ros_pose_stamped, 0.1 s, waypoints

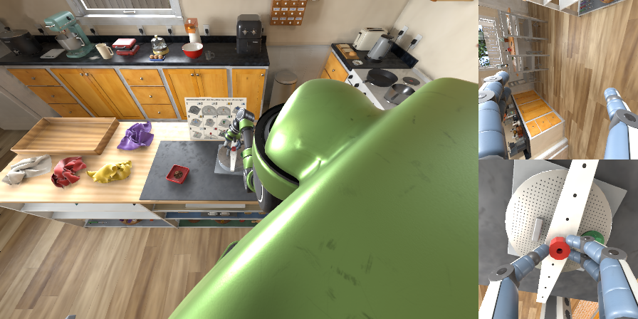R 468 -536 142, 0 0 -100, -58 -81 0, 22, tips 0 -20 145, 12 19 147, -12 20 147. L 408 407 267, 71 41 -57, -49 -28 -82, 126, tips 0 75 145, 12 -74 147, -12 -74 147. Base. Head -54 56. Camera 75 -59 922, 33 -45 -83, -81 -59 0
right_pose: {position: {x: 0.4677, y: -0.5356, z: 0.1420}, orientation: {x: -0.952, y: 0.305, z: 0.003, w: 0.000}}
right_gripper: {position: 0.0223}
right_thumb: {thumb_x: 0.0000, thumb_y: -0.0201, thumb_z: 0.1453}
right_index: {index_x: 0.0115, index_y: 0.0190, index_z: 0.1466}
right_middle: {middle_x: -0.0115, middle_y: 0.0196, middle_z: 0.1469}
left_pose: {position: {x: 0.4081, y: 0.4073, z: 0.2667}, orientation: {x: -0.767, y: 0.443, z: -0.231, w: 0.403}}
left_gripper: {position: 0.1261}
left_thumb: {thumb_x: 0.0000, thumb_y: 0.0752, thumb_z: 0.1454}
left_index: {index_x: 0.0115, index_y: -0.0741, index_z: 0.1465}
left_middle: {middle_x: -0.0115, middle_y: -0.0741, middle_z: 0.1465}
base: {forward: 0.0000, left: 0.0000, turn_left: 0.000}
head: {pan: -0.938, tilt: 0.974}

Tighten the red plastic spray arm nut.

right_pose: {position: {x: 0.4677, y: -0.5356, z: 0.1420}, orientation: {x: -0.843, y: 0.538, z: 0.001, w: -0.001}}
right_gripper: {position: 0.0063}
right_thumb: {thumb_x: 0.0000, thumb_y: -0.0117, thumb_z: 0.1422}
right_index: {index_x: 0.0115, index_y: 0.0102, index_z: 0.1446}
right_middle: {middle_x: -0.0115, middle_y: 0.0122, middle_z: 0.1446}
left_pose: {position: {x: 0.4081, y: 0.4073, z: 0.2666}, orientation: {x: -0.767, y: 0.443, z: -0.231, w: 0.402}}
base: {forward: -0.0003, left: -0.0001, turn_left: 0.000}
head: {pan: -0.922, tilt: 0.972}
